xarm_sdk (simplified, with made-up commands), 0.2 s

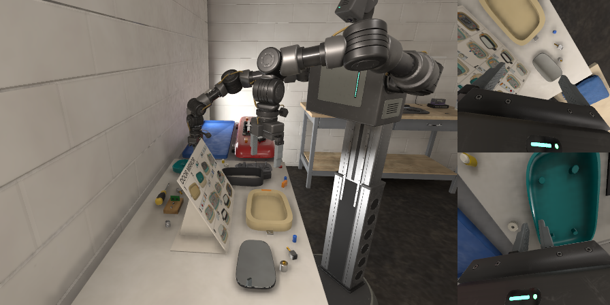R 525 -593 66, -1 1 -100, 71 70 0, 20. L 586 105 309, 0 0 -100, 0 100 0, 110. Base. Camera 1090 738 625, -47 -81 -35, -86 50 0
right.set_servo_cartesian([524.6, -592.6, 65.9, -179.9, -0.6, 134.7])
right.set_gripper_position(158)
left.set_servo_cartesian([585.8, 105.2, 308.9, 180.0, 0.0, -180.0])
left.set_gripper_position(850)
base.move(0.0, 0.0, 0.0)

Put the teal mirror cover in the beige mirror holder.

right.set_servo_cartesian([524.7, -592.6, 64.0, -180.0, -0.2, 134.8])
left.set_servo_cartesian([585.1, 105.5, 309.1, 180.0, 0.0, -180.0])
base.move(-0.1, 0.0, 0.0)
